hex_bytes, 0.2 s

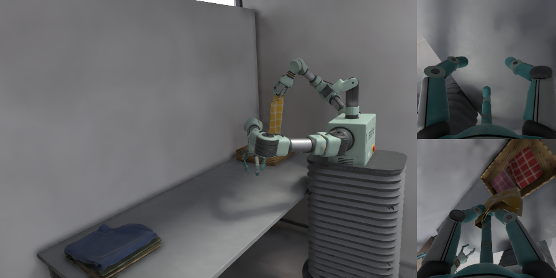R 455 241 2087, -52 82 23, 75 57 -33, 0, tips 0 -11 148, 4 4 148, -6 3 148. L 202 555 1517, 0 100 0, -90 0 45, 76, tips 0 46 147, 40 -23 147, -41 -23 147. Base. Camera 1492, -2 24 97, 100 8 0

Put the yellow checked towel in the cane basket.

7FC86E88A7F77F47FE9D0800800800800800800800800800800800800800800800763800800800800800800800800800800800800
